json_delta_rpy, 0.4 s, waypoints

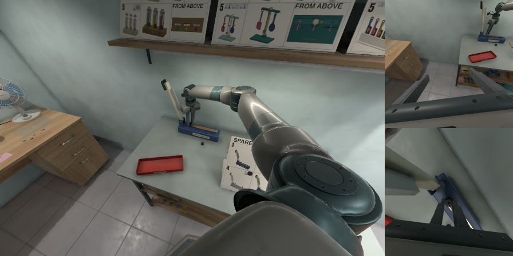R 722 -467 100, 2 1 -100, -16 -99 -1, 23. L 535 385 343, 57 -52 -63, -62 -78 9, 128. Base. Head -36 43. Camera 122 -48 732, 59 -43 -68, -59 -81 0

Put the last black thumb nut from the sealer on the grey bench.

{"right": {"position": {"x": 0.5, "y": 0.5, "z": 17.6}, "rotation": {"roll": -0.1, "pitch": -0.2, "yaw": 0.1}, "grip": 0.00}, "left": {"position": {"x": -0.1, "y": -0.4, "z": 0.3}, "rotation": {"roll": 0.0, "pitch": -0.1, "yaw": 0.0}}}
